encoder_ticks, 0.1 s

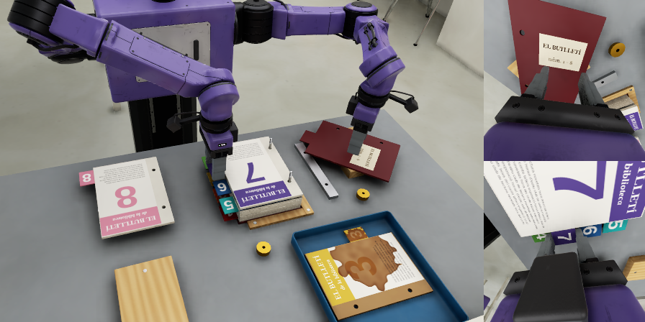R joints 128 8 59 100 -32 -75 4, 425 27 58, 0 0 -100, 100 0 0, 43. L joints 97 80 91 110 -45 -120 -65, 451 388 75, 0 0 -100, 70 -71 0, 58. Torso joints 615. Base. Camera 1090 -183 726, -68 28 -68, 33 94 6
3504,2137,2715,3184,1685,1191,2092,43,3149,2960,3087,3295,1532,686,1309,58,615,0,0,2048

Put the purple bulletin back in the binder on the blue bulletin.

3501,2134,2712,3183,1681,1195,2091,58,3148,2961,3087,3295,1531,686,1308,58,615,0,0,2048
